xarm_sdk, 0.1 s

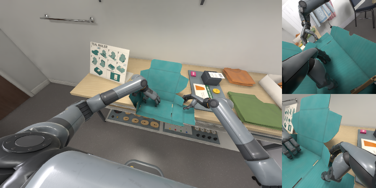R 577 -190 847, -14 60 -79, 98 20 -2, 54, tips 17 12 123, 27 83 125, 6 82 125, -16 82 121. L 546 45 819, 1 0 -100, 3 100 0, 67, tips 17 -5 124, 27 -88 125, 6 -88 124, -16 -89 121. Base. Camera 122 18 1409, 64 16 -76, 24 -97 0
right.set_servo_cartesian([577.0, -189.7, 846.7, -178.2, -37.7, 100.5])
right.set_gripper_position(481)
right.move_thumb(16.5, 11.5, 123.4)
right.move_index(26.8, 82.8, 124.5)
right.move_middle(5.6, 81.9, 124.8)
right.move_ring(-15.7, 81.7, 120.9)
left.set_servo_cartesian([546.0, 44.8, 818.5, -179.9, 0.4, 178.2])
left.set_gripper_position(590)
left.move_thumb(16.6, -4.9, 123.8)
left.move_index(27.3, -87.6, 124.8)
left.move_middle(5.6, -88.4, 124.1)
left.move_ring(-16.4, -89.3, 120.7)
base.move(0.0, 0.0, 0.0)

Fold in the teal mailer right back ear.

right.set_servo_cartesian([557.7, -176.4, 846.7, -179.9, -41.9, 101.8])
right.set_gripper_position(473)
right.move_thumb(16.5, 11.4, 123.4)
right.move_index(26.8, 80.8, 125.5)
right.move_middle(5.6, 81.8, 124.4)
right.move_ring(-15.9, 81.5, 120.9)
left.set_servo_cartesian([545.2, 47.8, 803.4, -180.4, 0.0, 178.3])
left.set_gripper_position(583)
left.move_thumb(16.5, -6.3, 123.8)
left.move_index(27.3, -87.9, 125.4)
left.move_middle(5.6, -87.7, 124.2)
left.move_ring(-16.8, -89.1, 120.7)
